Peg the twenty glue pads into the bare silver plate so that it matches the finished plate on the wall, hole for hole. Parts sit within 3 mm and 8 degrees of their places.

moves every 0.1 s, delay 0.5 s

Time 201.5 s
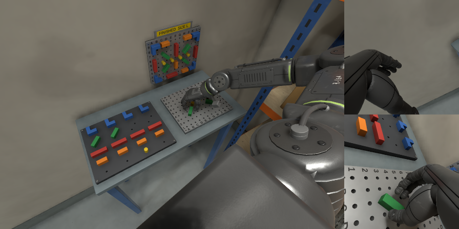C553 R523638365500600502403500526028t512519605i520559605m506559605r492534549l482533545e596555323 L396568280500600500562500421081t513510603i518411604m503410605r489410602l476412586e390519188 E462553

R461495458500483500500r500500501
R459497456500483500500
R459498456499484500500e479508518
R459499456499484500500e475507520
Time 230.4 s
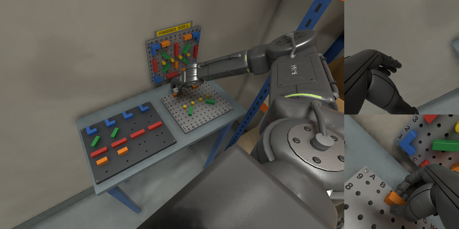C553 R509642391501600501448500586010t513528604i520551605m505550605r491536547l482535543e575558338 L396568279500600500562500421081t513510603i518411604m503410605r489410602l476412586e390519187 E462553

R500495499t500498500i500502500m500502500
R500491499t500498500i500503500m500502500
R500486499t500494500i500506500m500507500r500500501l500500501
R500483498t500493500i500507500m500508500r500500503l500498502
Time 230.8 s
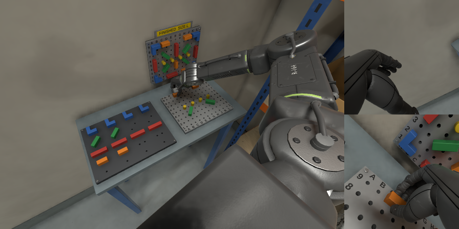C553 R509642391501600501448500586011t513527604i520551605m505551606r491536547l482535543e575558338 L396568279500600500562500421081t513510603i518411604m503410605r489410602l476412586e390519187 E462553

R499483496r500499503l501498505
R496485493r500498505l500499503
R492488486r500500503l500500502
R486489478r500501503l500500501
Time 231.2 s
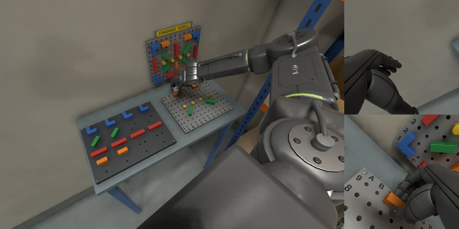C553 R509641391501600501448500586016t513525605i520554605m505553606r491536547l482535543e575557338 L396568279500600500562500421081t513510603i518411604m503410605r489410602l476412586e390519187 E462553

R478491467r500500502l501500501
R471492457500501500500r500500502l501500501e493498504
R466495450l500500501
R464497447r500500501l500500501
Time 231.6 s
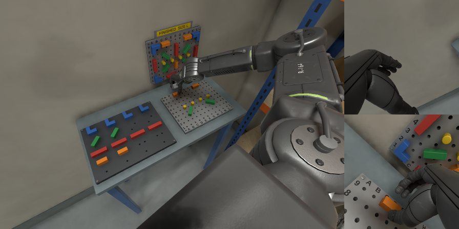C553 R508636390501600501448500586029t513519605i520560605m505561606r491534552l482533547e577556337 L396568279500600500562500421081t513510603i518411604m503410605r489410602l476412586e390519187 E462553

R463499445l500500501
R463499444r500499501
R462499444e467508512
R462499444499500501500l501500501e461508512
